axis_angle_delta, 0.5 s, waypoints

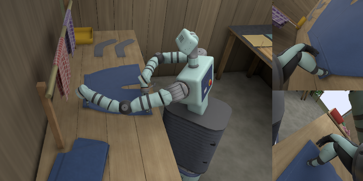R 277 233 834, -1 0 -100, -64 77 1, 59, tips 13 3 105, 18 76 106, 4 75 105. L 665 409 834, 0 -1 -100, -71 71 -1, 59, tips 13 -4 105, 18 -76 106, 4 -75 105. Base. Camera -168 1179 1893, 37 -66 -66, -85 -52 4

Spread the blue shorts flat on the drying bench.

right position: 0.0 0.0 -1.8; rotation: -0.90 -0.25 -0.36 0.3; gripper: 6.0; thumb: 0.0 0.0 0.0; index: 0.0 0.0 0.0; middle: 0.0 0.0 0.1
left position: 0.2 0.0 -1.8; rotation: 0.77 -0.54 0.33 0.2; gripper: 6.0; thumb: 0.0 0.0 0.0; index: 0.0 0.0 0.0; middle: 0.0 0.0 0.0
base: 0.0 0.0 0.0
